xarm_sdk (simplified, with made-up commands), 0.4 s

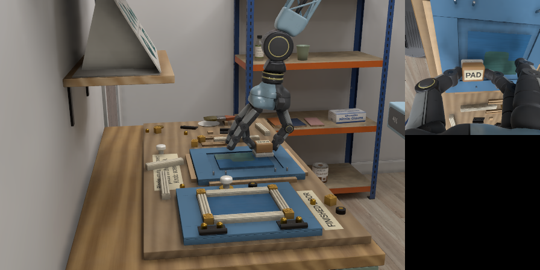R 563 -14 74, 11 2 -99, 99 11 11, 42, tips 0 -32 175, 30 100 175, 0 33 177, -30 94 176. Base. Camera 743 1292 507, 0 -95 -30, -100 1 -1
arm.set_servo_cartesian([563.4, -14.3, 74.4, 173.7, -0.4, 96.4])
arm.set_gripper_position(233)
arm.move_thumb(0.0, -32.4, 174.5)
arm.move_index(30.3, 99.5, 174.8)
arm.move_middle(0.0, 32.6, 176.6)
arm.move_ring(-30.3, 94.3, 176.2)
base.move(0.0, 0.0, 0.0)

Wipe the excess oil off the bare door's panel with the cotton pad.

arm.set_servo_cartesian([617.8, -17.6, 70.4, 173.9, -0.2, 96.3])
arm.set_gripper_position(152)
arm.move_thumb(0.0, -11.5, 167.6)
arm.move_index(30.3, 99.1, 175.0)
arm.move_middle(0.0, -1.5, 164.3)
arm.move_ring(-30.3, 94.2, 176.3)
